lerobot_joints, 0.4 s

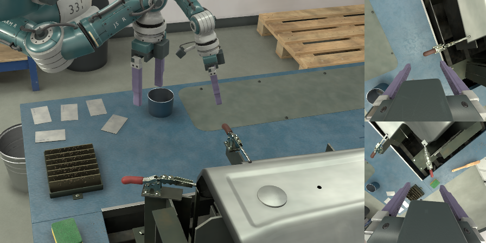R joints 86 16 -62 75 79 -115 55, 392 -89 1241, 0 0 -100, 0 -100 0, 80. L joints 54 59 -76 89 62 -56 64, 400 307 1008, 30 -1 -95, 47 -87 16, 80. Torso joints 763. Camera 904 -950 1909, -35 72 -60, 88 47 5
{"right_j1.pos": 86.4, "right_j2.pos": 15.7, "right_j3.pos": -61.7, "right_j4.pos": 74.7, "right_j5.pos": 78.5, "right_j6.pos": -115.2, "right_j7.pos": 55.5, "right_grip.pos": 100, "left_j1.pos": 53.6, "left_j2.pos": 59.3, "left_j3.pos": -76.5, "left_j4.pos": 88.8, "left_j5.pos": 61.9, "left_j6.pos": -56.5, "left_j7.pos": 64.4, "left_grip.pos": 100, "t1.pos": 762.5}

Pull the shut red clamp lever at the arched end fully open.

{"right_j1.pos": 82.1, "right_j2.pos": 29.1, "right_j3.pos": -71.8, "right_j4.pos": 95.9, "right_j5.pos": 79.6, "right_j6.pos": -101.2, "right_j7.pos": 58.3, "right_grip.pos": 56, "left_j1.pos": 53.4, "left_j2.pos": 59.1, "left_j3.pos": -76.6, "left_j4.pos": 88.4, "left_j5.pos": 61.8, "left_j6.pos": -56.1, "left_j7.pos": 64.4, "left_grip.pos": 100, "t1.pos": 764.8}
